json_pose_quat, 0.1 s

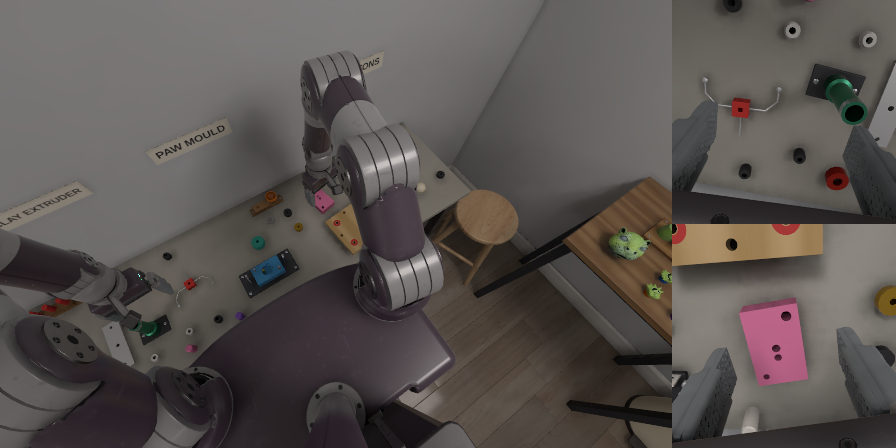R 441 -257 95, -1 1 -100, -23 97 1, 76. L 349 266 192, 0 1 -100, -8 100 1, 94. Base. Camera -4 -33 889, 37 -23 -90, -53 -85 0
{"right": {"position": [0.441, -0.257, 0.095], "rotation": [0.004, 0.113, -0.994, -0.004], "gripper": 0.076}, "left": {"position": [0.349, 0.266, 0.192], "rotation": [0.002, -0.038, 0.999, 0.003], "gripper": 0.094}, "base": [0.000, 0.000, 0.000]}

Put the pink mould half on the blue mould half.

{"right": {"position": [0.446, -0.270, 0.070], "rotation": [0.002, 0.112, -0.994, 0.001]}}
